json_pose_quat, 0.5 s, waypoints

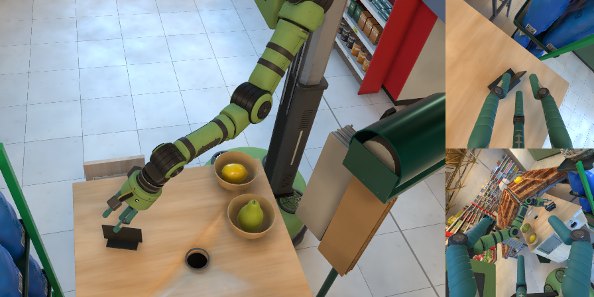R 410 -12 915, 14 96 -23, 95 -20 -25, 102. L 600 501 509, 58 4 -82, 74 -44 50, 39. Camera 570 1143 1469, -22 -64 -74, -97 24 9
{"right": {"position": [0.410, -0.012, 0.915], "rotation": [0.464, -0.654, -0.432, -0.414], "gripper": 0.102}, "left": {"position": [0.600, 0.501, 0.509], "rotation": [0.141, 0.806, 0.508, 0.268], "gripper": 0.039}}

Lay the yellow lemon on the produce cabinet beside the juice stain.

{"right": {"position": [0.409, -0.012, 0.916]}, "left": {"position": [0.513, 0.480, 0.579], "rotation": [0.160, 0.801, 0.492, 0.301], "gripper": 0.067}}
